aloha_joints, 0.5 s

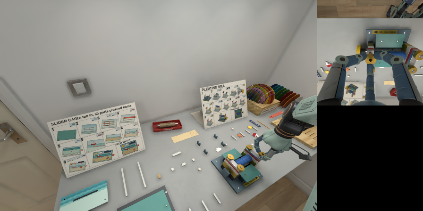R joints 44 17 104 9 52 -127, 328 -323 143, 0 0 -100, 22 98 0, 21, tips 0 -18 145, 17 9 146, -16 9 145. Torso joints 227. Base. Camera 62 201 668, 79 -8 -60, -10 -100 0
[0.770, 0.297, 1.808, 0.153, 0.914, -2.209, 0.15, 0.000, -0.018, 0.145, 0.017, 0.009, 0.146, -0.016, 0.009, 0.145, 0.227, 0.000, 0.000, 0.000]

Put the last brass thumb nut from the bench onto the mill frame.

[0.767, 0.318, 1.824, 0.157, 0.878, -2.213, 0.04, 0.000, -0.006, 0.140, -0.002, -0.001, 0.135, 0.000, 0.001, 0.136, 0.227, 0.000, 0.000, 0.000]
